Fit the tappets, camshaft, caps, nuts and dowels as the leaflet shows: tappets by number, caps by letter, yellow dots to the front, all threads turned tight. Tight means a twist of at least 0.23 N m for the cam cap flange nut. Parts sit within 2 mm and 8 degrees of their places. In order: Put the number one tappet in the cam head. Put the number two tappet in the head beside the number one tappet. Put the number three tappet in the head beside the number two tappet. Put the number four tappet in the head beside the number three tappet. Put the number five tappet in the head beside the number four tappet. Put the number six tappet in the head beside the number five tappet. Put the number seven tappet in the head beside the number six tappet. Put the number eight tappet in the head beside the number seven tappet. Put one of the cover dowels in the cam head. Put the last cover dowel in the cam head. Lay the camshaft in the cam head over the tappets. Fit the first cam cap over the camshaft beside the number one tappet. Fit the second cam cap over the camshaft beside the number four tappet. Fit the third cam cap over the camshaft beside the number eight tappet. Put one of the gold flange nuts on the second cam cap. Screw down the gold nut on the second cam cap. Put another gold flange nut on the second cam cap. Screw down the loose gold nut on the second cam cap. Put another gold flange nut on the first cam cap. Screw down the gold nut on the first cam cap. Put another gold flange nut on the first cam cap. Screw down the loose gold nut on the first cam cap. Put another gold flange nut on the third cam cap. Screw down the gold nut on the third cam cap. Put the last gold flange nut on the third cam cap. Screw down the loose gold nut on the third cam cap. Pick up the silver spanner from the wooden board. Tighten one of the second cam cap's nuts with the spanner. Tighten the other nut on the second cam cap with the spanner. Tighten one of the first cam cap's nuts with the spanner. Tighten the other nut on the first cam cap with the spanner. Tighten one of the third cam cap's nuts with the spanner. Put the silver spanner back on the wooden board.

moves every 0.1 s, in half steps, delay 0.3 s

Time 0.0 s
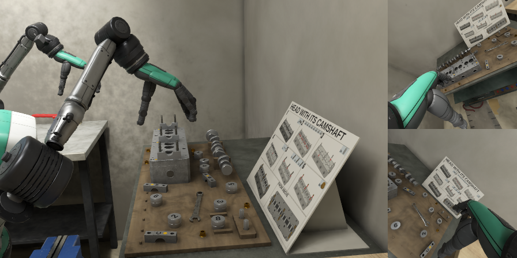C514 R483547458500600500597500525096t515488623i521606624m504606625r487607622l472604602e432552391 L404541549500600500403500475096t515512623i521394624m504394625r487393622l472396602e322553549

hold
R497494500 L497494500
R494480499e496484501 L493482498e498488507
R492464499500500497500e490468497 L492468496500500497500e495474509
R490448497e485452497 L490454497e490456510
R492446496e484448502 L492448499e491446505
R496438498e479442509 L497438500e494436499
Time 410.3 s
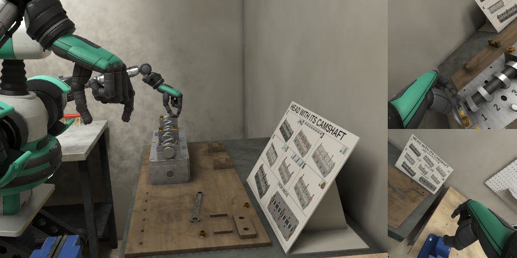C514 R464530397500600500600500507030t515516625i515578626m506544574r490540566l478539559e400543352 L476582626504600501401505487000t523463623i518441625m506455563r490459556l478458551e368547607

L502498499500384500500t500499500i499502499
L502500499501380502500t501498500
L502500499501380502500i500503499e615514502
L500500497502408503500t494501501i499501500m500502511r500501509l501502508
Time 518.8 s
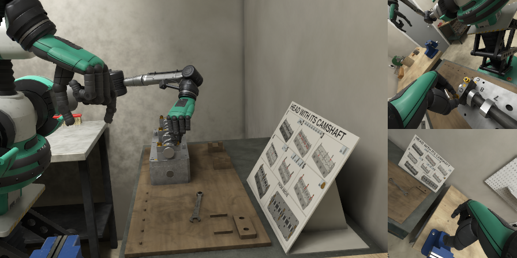C514 R456530396500600500600500507030t515516625i515578626m506544574r490540566l478539559e392543351 L483582530499600496517504598005t515467624i516440626m507455563r490457556l478458551e418542592

L500500500499394498500t500502500i499499499
L502498499499398498500e455488517
L499498498500402497500i500499500m500501505r500500503l500501504
L499498498500402497500i500499500m500501504r500501503l500501503
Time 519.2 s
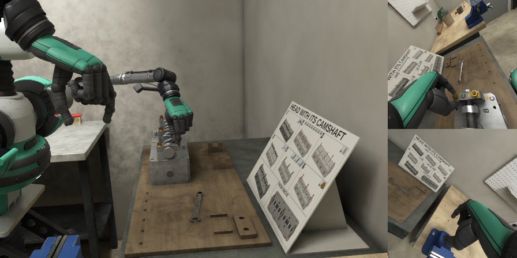C514 R456530396500600500600500507030t515516625i515578626m506544574r490540566l478539559e392543351 L483582530502600496434504575008t515470624i515438625m507455563r490457556l478458551e402541601

L500500500502400499500m499501507r500502507l501502505e522474486
L502500499502396499500m499500504r500501503l500500503
L502500499502388499500m500499504r500500502l500499503
L502498499502378499500m500500502r500500502l500500502
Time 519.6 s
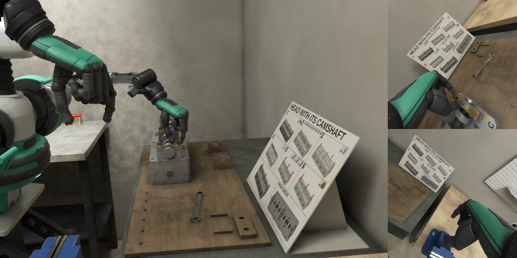C514 R455530397500600500600500507030t515516625i515578626m506544574r490540566l478539559e392542351 L483582530504600498403504525008t515470624i515437625m507456567r490459560l478460554e400537601

L500498500503372500500m500500502e603454417
L500498500504372502500m500500502r500500502e600456404
L500498497504372502500m500500502r500500502l501500501e585442391
L500500497504382502500m500500502r500500502e563432388
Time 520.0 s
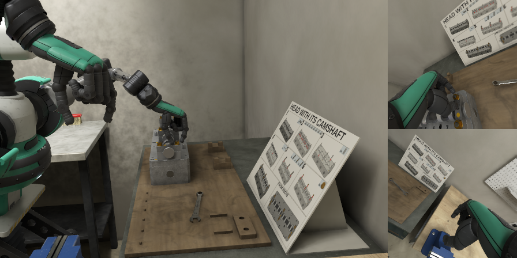C514 R456530397500600500600500507030t515516625i515578626m506544574r490540566l478539559e392543351 L483582530504600501422504437008t515470624i515437625m506456572r490459563l478460558e416530590

L500496500506422501500e533444419
L498494501504466502500r500501501l500501501
hold
hold
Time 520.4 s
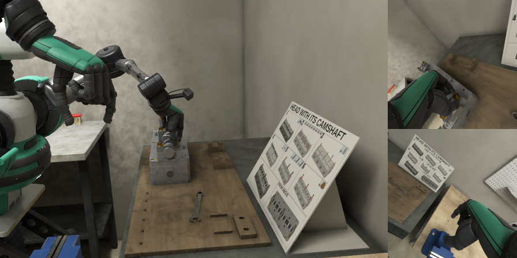C514 R456530396500600500600500507030t515516625i515578626m506544574r490540566l478539559e392543351 L483582530502600504476505403008t515470624i515437625m506456574r490459565l479460559e428518571

hold
hold
L502502499t500495500i500504500
Le498490494
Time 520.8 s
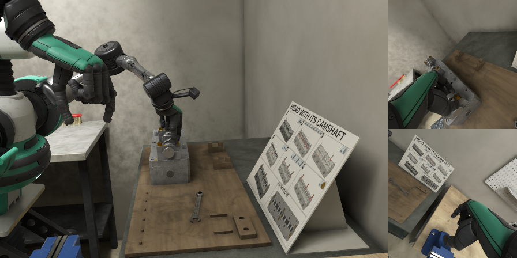C514 R456530397500600500600500507030t515516625i515578626m506544574r490540566l478539559e392543351 L483582530501600505479505402008t515470624i515437625m506456574r490460566l478461560e429517570

L500502500t500495500i500505500e494482492
L500502500499508498500t500501500i501505500e490482497
L498502501499550498500t500497499i500502499e472492532
L500500503500596500500t501492498i501506498m500500499r500499499l500500499
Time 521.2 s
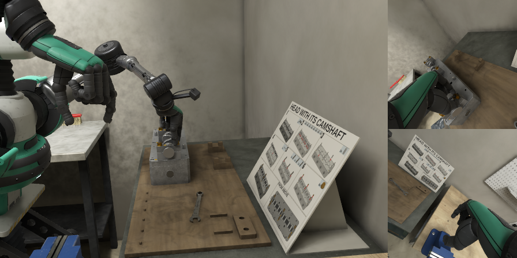C514 R456530396500600500600500507030t515516625i515578626m506544574r490540566l478539559e392543351 L483582530501600505479505402004t515467625i516440626m506456574r490460566l478461560e428516569

L498500504500620500500t502487496i502510496m500500497r500500497l501500497
L498498501500626500500t501486496i502512496
L500500503500628500500i502511496m500500497r500500497l501499497
L501500502499626498500t499488496m500500497r500500497e406562588
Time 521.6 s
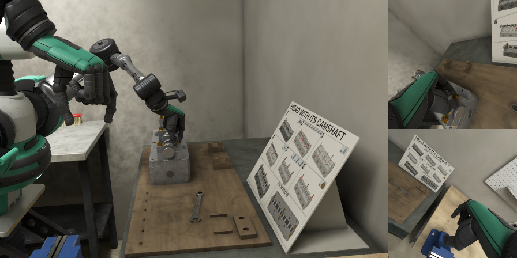C514 R456530396500600500600500507030t515516625i515578626m506544574r490540566l478539559e392543351 L483582530503600503424504435001t517465624i516442625m506456572r490460564l479461558e420516580

L500500503499616498500i502512496m500500497r500500497l500500498
L500500503499606498500t498488496m500500497r500500497l500500498
L501500502497600500500
L501500502497594500500t498489496i502513495m500500497r500499497l500499498
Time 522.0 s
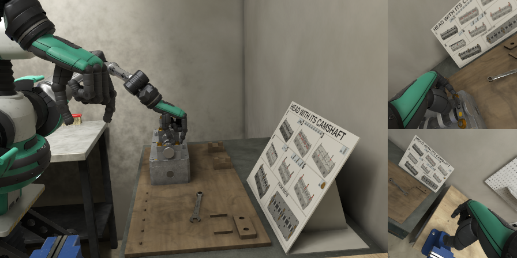C514 R456530397500600500600500507030t515516625i515578626m506544574r490540566l478539559e392542351 L483582529504600500400504504001t517465624i516442625m507456569r490460561l479460555e403527597

L503500500497592500500
L503500500497594500500m500500497l500499498e523534500
Re501500502 L503498500497600500500m500500497r500499499e545546490
L501500502497608500500
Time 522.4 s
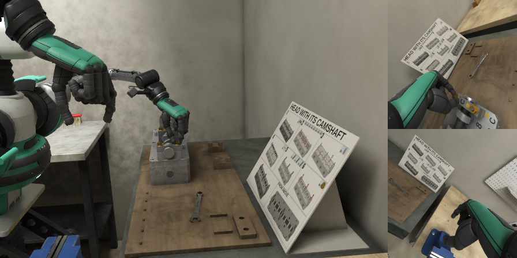C514 R456530397500600500600500507030t515516625i515578626m506544574r490540566l478539559e392543351 L483582529503600497424504565001t516464624i516442625m507456566r490459558l479460553e399534601

L503498500498618501500
L503498500498624501500i502512496m500499500r499499499l500499499
L502498499498628501500e605506423
L502498499498614501500
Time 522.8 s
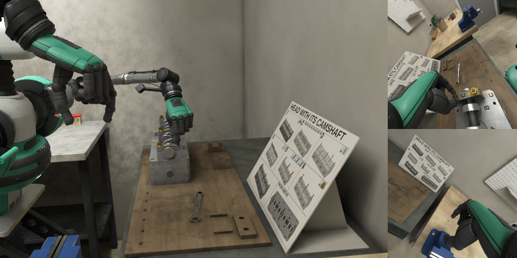C514 R456530397500600500600500507030t515516625i515578626m506544574r490540566l478539559e392543351 L483582530501600496487504599001t516465624i516442625m507455563r490458557l478459551e411541596

L500496497498570501500
hold
hold
L500496500501454502500t497490497i502511496r500499500
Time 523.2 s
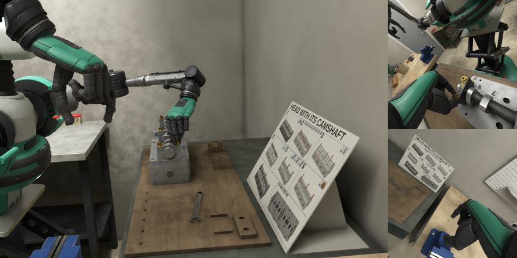C514 R456530396500600500600500507030t515516625i515578626m506544574r490540566l478539559e392543351 L483583530498600495557505582002t517465624i516442625m507455563r490458556l478458551e427542584

L500494500501408502500t499495499i501505499
L498494501500382500500t501500500i500499500r500501500e406496575
L498494501499380498500t502501500i499499500r500501500
L500496500499384498500t502501500i499498500
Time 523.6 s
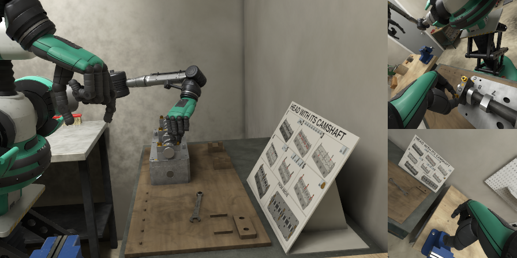C514 R456530396500600500600500507030t515516625i515578626m506544574r490540566l478539559e392543351 L483582530498600496532505595002t515465624i516442625m507455563r490457556l478458551e421543589

L500498500499388498500t501502500i499498500
L500500500499394498500e440490527
L499500498499400498500l500500501
L499498498499402498500m500500502r500502503l500501501
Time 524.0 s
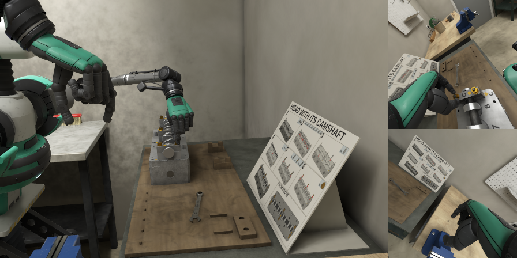C514 R456530397500600500600500507030t515516625i515578626m506544574r490540566l478539559e392542351 L483582530502600496454504588006t516468624i515439626m507455563r490458556l478458551e404542600

L499500498500402500500t499500500m500503505r500501506l501502505
L500498500502400499500t499501500m500502508r500501505l501502506e526478485
L502500499502392499500m499500505
L503498500502388499500m499499504r500500502l500500503e571456455
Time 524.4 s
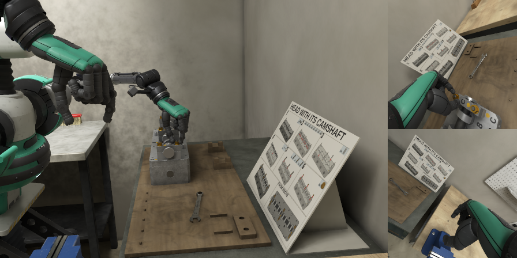C514 R456530397500600500600500507030t515516625i515578626m506544574r490540566l478539559e391542351 L483582530504600498408505539007t516469624i515437626m507456565r490460559l478459553e400539602

L502496499502422499500r500500502
L501496502503464498500m500501503r500500502l500500502
Lm500500502r500500502
Lm500500502r500500502
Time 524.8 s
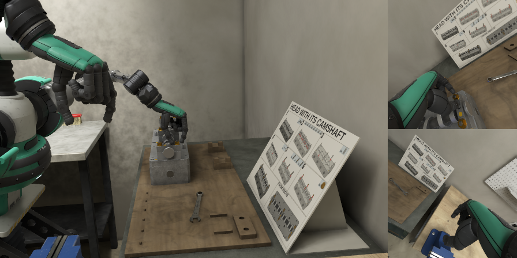C514 R456530396500600500600500507030t515516625i515578626m506544574r490540566l478539559e392543351 L483582529505600500404505473008t516469624i515437626m506456572r490460563l478460558e410533595

Lr500500502l501501501
hold
L499500498t499495500i501506500
L499502498
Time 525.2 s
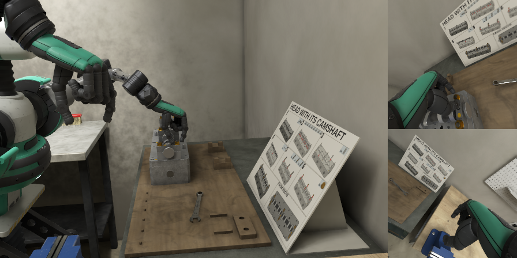C514 R456530397500600500600500507030t515516625i515578626m506544574r490540566l478539559e392543351 L483582530505600501405505469007t516469624i515437626m506457574r490460566l478461559e411532594

Lt500495500i501507500
L500502500t500498499i500503499
L500504500498520501500t501493498i501508497m500500499r500500499l500500499
L500504500500558503500t501488496i502512495m500500497r500500497l500500497
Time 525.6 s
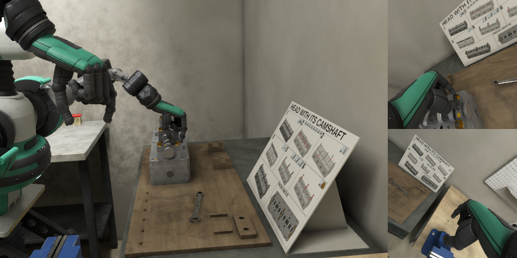C514 R456530396500600500600500507030t515516625i515578626m506544574r490540566l478539559e392543351 L483582530505600502405505469002t515467625i516442627m506457574r490460566l479461560e411532594

L498502501498588501500t502486496i503514495l501500497
L498502501500602500500m500500497r500500497
L498500501499604498500t500487496i502514495m500500497r500500497l501499497e456524522
Re500500500 L500500500497600500500t499488496m500500497
